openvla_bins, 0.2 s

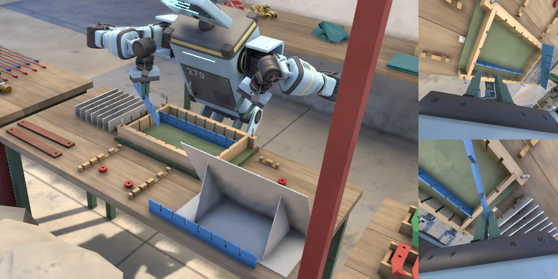R -263 -178 1866, -6 86 51, -93 14 -34, 4. L 118 -103 1655, -40 63 67, -81 -58 6, 30. Base. Camera 960, 5 -86 -51

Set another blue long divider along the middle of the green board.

165 141 109 130 102 111 1 128 128 128 128 128 128 70 128 128 128
